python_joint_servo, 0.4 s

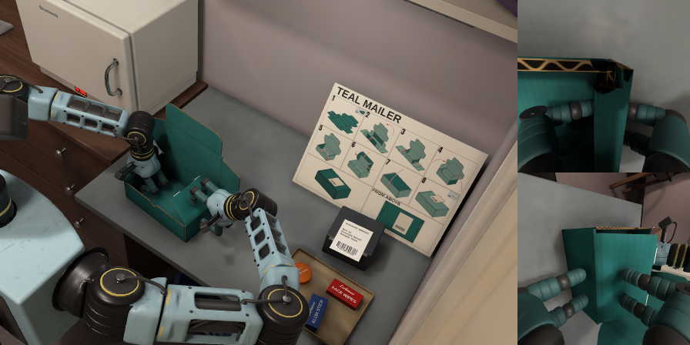R joints 71 58 -88 102 -60 46 119, 472 -99 71, 6 75 -65, 6 65 76, 39, tips 19 -28 112, 19 27 112, -19 27 111, -19 -28 112. L joints 79 29 -97 88 -100 77 146, 488 100 -9, 1 0 -100, 7 100 0, 5, tips 19 11 107, 19 -10 105, -19 -10 105, -19 11 107. Torso joints 697. Base. Camera -191 -603 1139, 59 32 -74, 55 -83 9
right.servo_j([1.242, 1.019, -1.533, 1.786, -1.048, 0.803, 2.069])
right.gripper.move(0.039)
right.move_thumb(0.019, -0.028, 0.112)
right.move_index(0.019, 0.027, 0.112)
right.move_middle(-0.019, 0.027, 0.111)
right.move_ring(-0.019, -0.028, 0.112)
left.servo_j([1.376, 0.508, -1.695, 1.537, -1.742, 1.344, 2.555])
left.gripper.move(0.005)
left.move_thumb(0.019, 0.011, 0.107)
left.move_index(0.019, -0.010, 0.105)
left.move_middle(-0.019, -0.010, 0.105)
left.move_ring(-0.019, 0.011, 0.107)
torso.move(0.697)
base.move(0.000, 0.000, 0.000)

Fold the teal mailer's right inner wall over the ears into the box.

right.servo_j([1.437, 0.887, -1.686, 1.798, -1.337, 0.911, 2.426])
right.move_index(0.019, 0.028, 0.112)
right.move_middle(-0.019, 0.029, 0.112)
left.servo_j([1.363, 0.496, -1.702, 1.516, -1.746, 1.334, 2.548])
left.gripper.move(0.000)
left.move_thumb(0.019, 0.008, 0.105)
left.move_index(0.019, -0.008, 0.104)
left.move_middle(-0.019, -0.008, 0.104)
left.move_ring(-0.019, 0.005, 0.103)
